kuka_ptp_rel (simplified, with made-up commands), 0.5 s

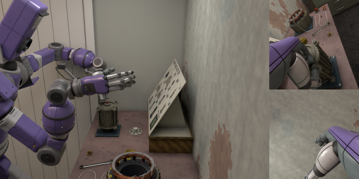R joints 60 -3 15 136 8 -70 79, 545 -237 489, 83 53 18, 52 -85 10, 96, tips 15 -12 123, 21 106 124, 4 106 125, -13 107 122. L joints 131 73 -117 102 126 -59 -64, 443 275 164, -1 1 -100, -19 98 1, 9, tips 17 -29 107, 17 -64 108, 6 -43 73, -10 -40 66. Torso joints 448. Base. Camera 525 -1099 747, 7 93 -35, 100 -8 0

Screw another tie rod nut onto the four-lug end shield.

L: PTP_REL {A1 6.00, A2 8.94, A3 -4.71, A4 19.98, A5 -45.95, A6 10.57, A7 75.89}
L: GRIP(9.2)
